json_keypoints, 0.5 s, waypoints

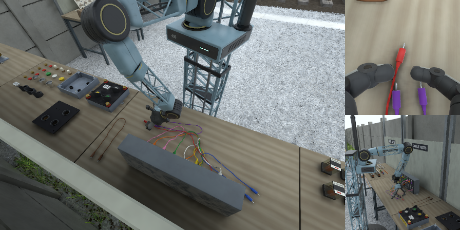R 470 -6 41, 20 -64 -74, -91 -40 10, 23, tips 0 -24 158, 30 125 157, 0 22 160, -30 125 157. Camera 781 546 855, -43 -46 -78, -70 71 -3
{"arm": {"points": [445.9, 70.3, 130.2, 489.1, 2.3, 38.8, 450.1, -14.9, 43.2], "thumb": [0.0, -24.1, 158.4], "index": [30.3, 124.7, 157.0], "middle": [0.0, 22.0, 160.3], "ring": [-30.3, 124.8, 156.8]}}

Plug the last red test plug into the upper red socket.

{"arm": {"points": [457.2, 47.8, 109.0, 501.4, -19.5, 17.5, 462.6, -37.2, 21.8], "thumb": [0.0, -23.9, 158.3], "index": [30.3, 124.8, 156.4], "middle": [0.0, 21.6, 160.2], "ring": [-30.3, 124.2, 157.5]}}
